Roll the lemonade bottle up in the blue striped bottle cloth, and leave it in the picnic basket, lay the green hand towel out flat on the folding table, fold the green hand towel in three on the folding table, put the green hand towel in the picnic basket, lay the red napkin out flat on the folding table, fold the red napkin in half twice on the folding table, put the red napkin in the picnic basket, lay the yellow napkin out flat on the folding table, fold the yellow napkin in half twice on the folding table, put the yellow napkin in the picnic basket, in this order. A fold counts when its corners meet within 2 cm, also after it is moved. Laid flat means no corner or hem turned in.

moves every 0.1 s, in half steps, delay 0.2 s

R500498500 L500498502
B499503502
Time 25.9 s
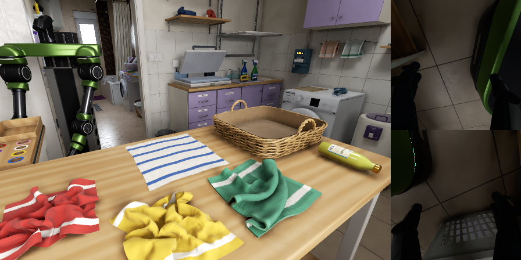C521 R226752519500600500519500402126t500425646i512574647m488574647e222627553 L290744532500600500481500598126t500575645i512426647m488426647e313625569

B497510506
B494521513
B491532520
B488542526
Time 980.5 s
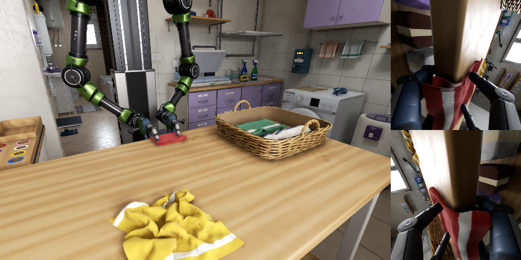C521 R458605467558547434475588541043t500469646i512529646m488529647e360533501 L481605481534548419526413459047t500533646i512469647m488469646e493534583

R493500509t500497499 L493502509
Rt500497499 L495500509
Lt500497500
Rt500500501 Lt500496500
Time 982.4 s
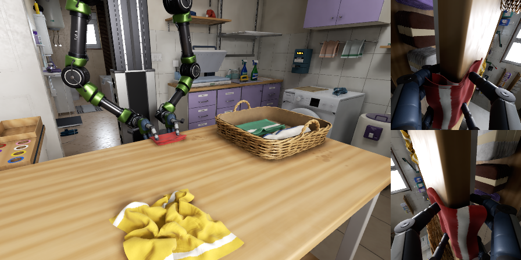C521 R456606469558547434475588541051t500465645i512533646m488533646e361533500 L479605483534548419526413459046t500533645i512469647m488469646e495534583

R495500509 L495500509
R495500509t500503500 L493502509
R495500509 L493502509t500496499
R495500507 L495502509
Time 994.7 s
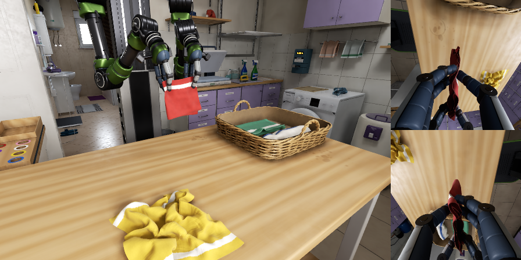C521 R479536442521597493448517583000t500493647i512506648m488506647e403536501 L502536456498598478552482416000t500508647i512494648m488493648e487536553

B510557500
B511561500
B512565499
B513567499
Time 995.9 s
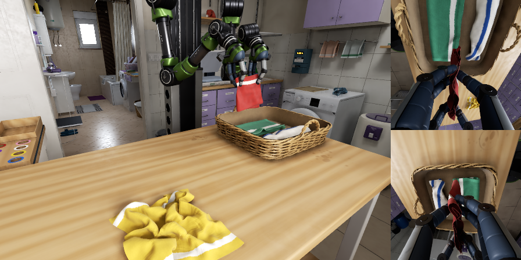C521 R552536472521598493448517584000t500493647i512506648m488506647e474536530 L575536485497597478552482416000t500508647i512494648m488493648e559536582

B506530499
B504521500
B502512500
hold
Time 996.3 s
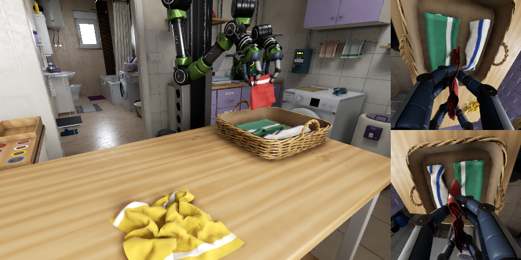C521 R568536478520598492448517584000t500493647i512506648m488506647e490536536 L591536492497597478551482416000t500508647i512494648m488493648e575536588

hold
hold
hold
hold
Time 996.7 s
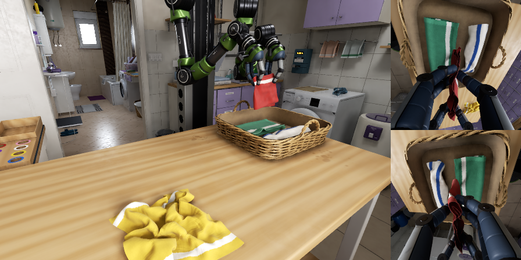C521 R571536479521598493448517584000t500493647i512506648m488506647e493536537 L593536493497597478551482416000t500508647i512494648m488493648e578536589

hold
hold
hold
hold
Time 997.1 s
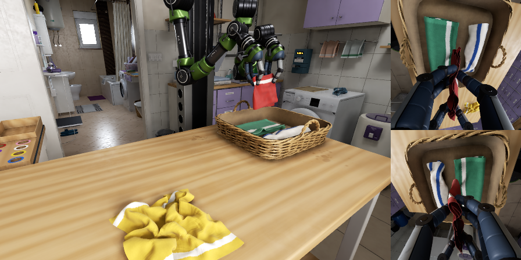C521 R570536479521598493448517584000t500493647i512506648m488506647e493536537 L593536493497597478551482416000t500508647i512494648m488493648e578536589

hold
hold
hold
R523508502 L523508502
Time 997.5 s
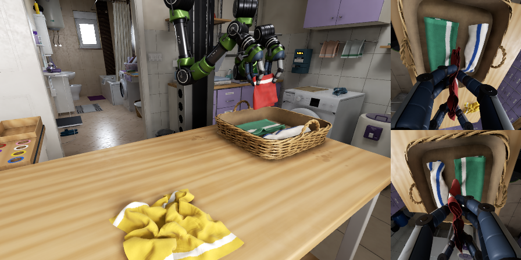C521 R570536479521598493448517584000t500493647i512506648m488506647e493536537 L593536493497597478551482416000t500508647i512494648m488493648e578536589

R545518503 L545518503
R561526502 L561526502
R565528501 L567530503
R561530502 L563532504
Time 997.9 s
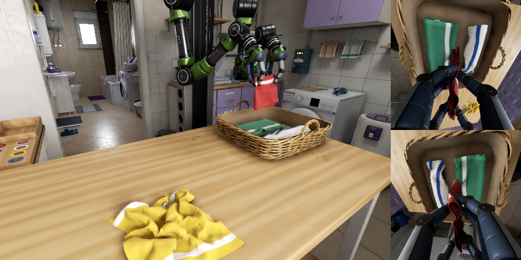C521 R573537479521598493448517584000t500493647i512506648m488506647e494536537 L596537493497597478551482416000t500508647i512494648m488493648e578536589

R555532503 L557534503
R547534502 L549534502
R541536501 L541536501
R535540500 L535538502
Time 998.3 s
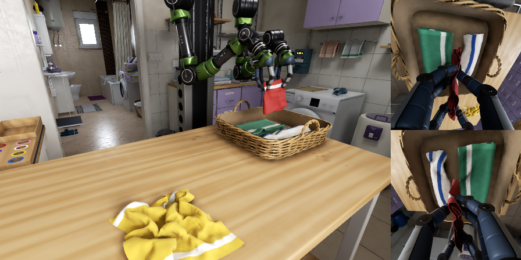C521 R583542479520598493448517584000t500493647i512506648m488506647e498535535 L606542493497597478551483416000t500508647i512494648m488493648e579536591

R530542499 L531542501
R527544502 L527544502
R523546502 L525548502
R519546503 L521546503
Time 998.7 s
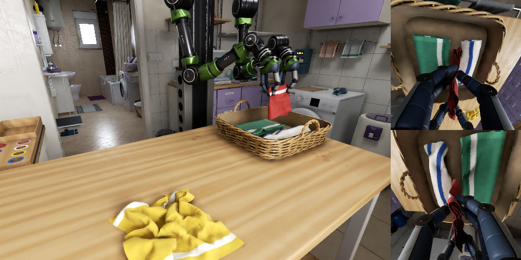C521 R589548479521598493448517584000t500493647i512506648m488506647e500535535 L612548493497597478551483416000t500508647i512494648m488493648e580536593

R514546502 L517546503
R508542501 L511542502
R504540501 L505540503
R500536502 L501536504
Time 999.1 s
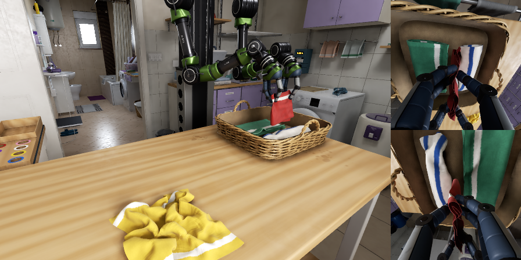C521 R593556479521598493448517584000t500493647i512506648m488506647e501535535 L616556493497597478551483416000t500508647i512494648m488493648e579536595

R497532505 L497532505
R495528507 L495528507
R493526509 L493526509
R490522514498500498500 L492522513
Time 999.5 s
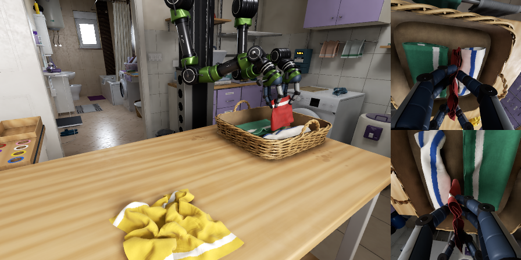C521 R594562479521598493448517584000t500493647i512506648m488506647e499535536 L617562493497597478551482416000t500508647i512494648m488493648e579537597

R487520516 L489520518498500498500
R485518521 L486518523
R484516523498500498500 L484516525
R484518525498500498500 L486516525498500498500
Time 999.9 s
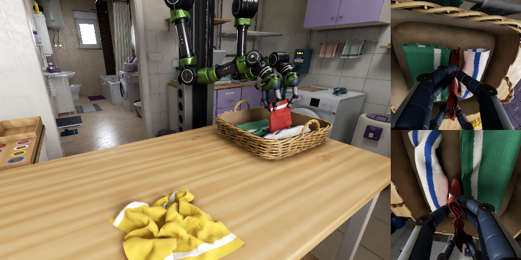C521 R593566481521597492448518584000t500493647i512506648m488506647e497535537 L616566494497597478551482416000t500508647i512494648m488493648e577537600

R484518523496500499500 L486518523498500498500
R485520521 L487520522496500499500
R485520521496500499500 L487520522
R487520520 L487520522496500499500
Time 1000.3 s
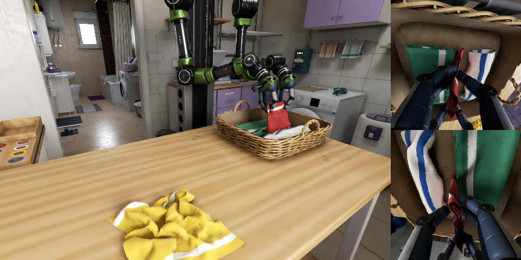C521 R591569484522597491449519583000t500493647i512506648m488506647e493536539 L613569498498597476551481416000t500508647i512494648m488493648e575537605

R485520521497500496500 L487520522497500496500
R485520521 L487520520497500496500
R485520521497500496500 L485520521
R485522521 L485520521496500499500
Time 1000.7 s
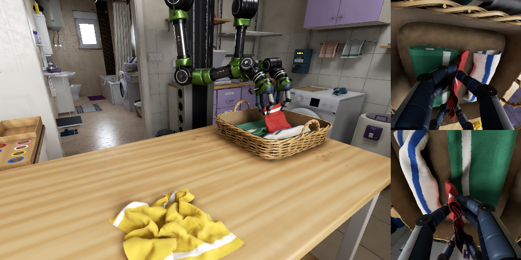C521 R589572487523597489449521583000t500493647i512506648m488506647e489537541 L612572501499597474551479417000t500508647i512494648m488493648e573536610

R485522521496500499500 L486522523
R485522521496500499500 L487522522496500499500
R485522521 L487522520
R487520520498500498500 L487522520497500496500
